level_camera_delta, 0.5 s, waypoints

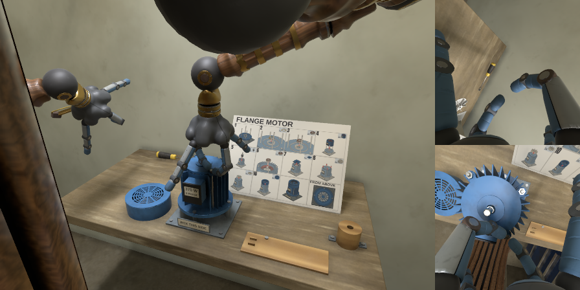R -25 374 689, 0 100 9, 64 7 -76, 14, tips 0 -17 163, 146 0 157, 0 17 163, -143 0 160. L -403 279 938, 5 57 82, -89 -35 29, 24, tips 0 22 163, 144 0 160, 0 -22 163, -146 0 157. Base. Camera 569, -1 39 92, 100 2 0

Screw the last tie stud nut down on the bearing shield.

R499500500500500500486t500509500i500500500m500491499r497500497 L500500500500500500501t500500500i503500497m500500500r500500500 B500500500
